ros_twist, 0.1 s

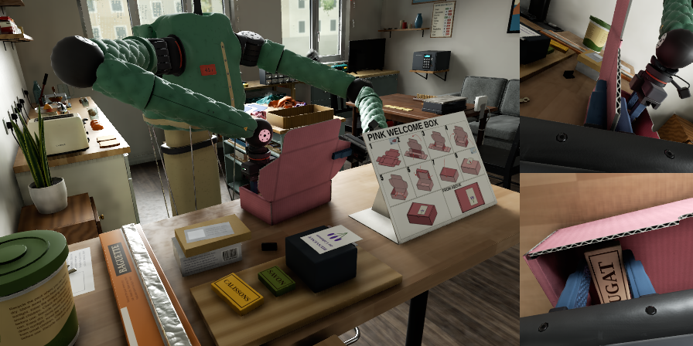R 622 -207 40, 0 0 -100, 10 99 0, 39. L 780 -43 169, -11 -99 0, -97 10 24, 2. Base. Camera 1420 -914 526, -70 62 -36, 68 73 -5

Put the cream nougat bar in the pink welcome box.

right_twist: {linear: {x: 0.001, y: 0.005, z: -0.048}, angular: {x: 0.00, y: 0.00, z: 0.00}}
right_gripper: {position: 0.037}
left_twist: {linear: {x: 0.000, y: 0.000, z: 0.000}, angular: {x: 0.00, y: 0.00, z: 0.00}}
left_gripper: {position: 0.000}
cmd_vel: {linear: {x: 0.000, y: 0.000}, angular: {z: 0.00}}
